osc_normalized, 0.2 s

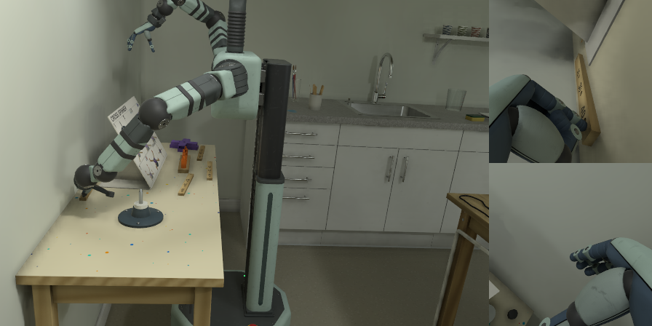R 433 -321 465, 0 0 -100, 100 0 0, 81, tips 13 -10 103, 18 89 104, 3 90 105, -11 90 102. L 547 226 19, 34 -33 -88, -7 93 -37, 0, tips 17 -37 68, 15 -40 104, 5 -37 63, -8 -34 56. Base. Camera 148 1633 620, -9 -95 -31, -99 7 7

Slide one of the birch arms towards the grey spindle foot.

[0.000, 0.000, 0.000, 0.000, 0.000, 0.000, -1.00, 0.000, 0.000, 0.000, 0.000, 0.000, 0.000, 0.000, 0.000, 0.000, 0.000, 0.000, 0.000, -0.005, 0.160, 0.001, 0.000, 0.000, 0.000, 1.00, 0.000, 0.000, 0.000, 0.000, 0.000, 0.000, 0.000, 0.000, 0.000, 0.000, 0.000, 0.000, 0.000, 0.000, 0.000]
